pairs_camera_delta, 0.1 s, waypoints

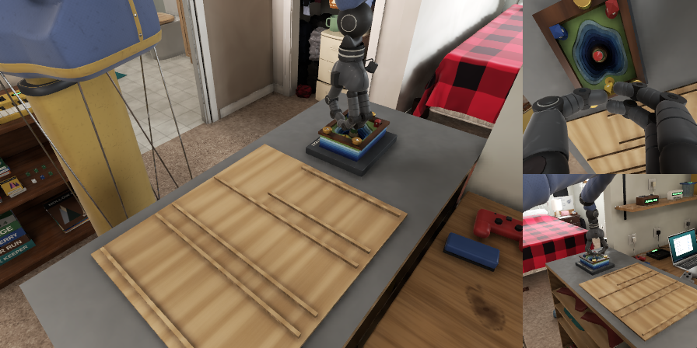R 222 -133 901, 6 80 60, 42 52 -74, 3, tips 0 -15 159, 15 14 161, -15 5 157. Camera 1438, -4 -78 -63

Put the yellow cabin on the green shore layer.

position x=+2 y=+4 z=+3 rotation rx=-0.5 ry=+0.5 rz=-0.5 grip=-3 thumb thumb_x=+0 thumb_y=+6 thumb_z=-3 index index_x=+0 index_y=-8 index_z=-4 middle middle_x=+0 middle_y=+0 middle_z=+0
